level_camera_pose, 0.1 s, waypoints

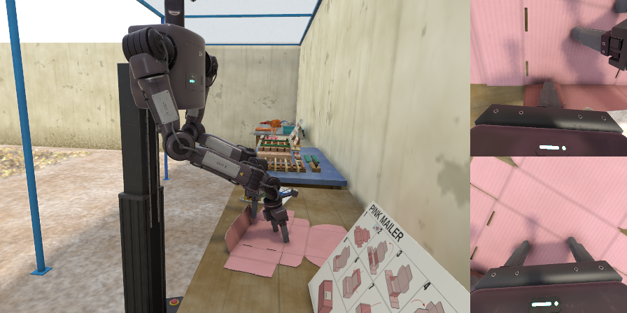R 186 503 1047, 26 96 8, 29 0 -96, 81. L 91 481 1171, -6 98 -16, -31 -17 -94, 0. Base. Camera 520, 0 19 98, 100 -2 0
R546626512526596508529500404081 L523620543494598484469483406000 B500500500

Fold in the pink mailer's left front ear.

R545626511525597507529500404081 L529620544494598483469482407000 B501500500
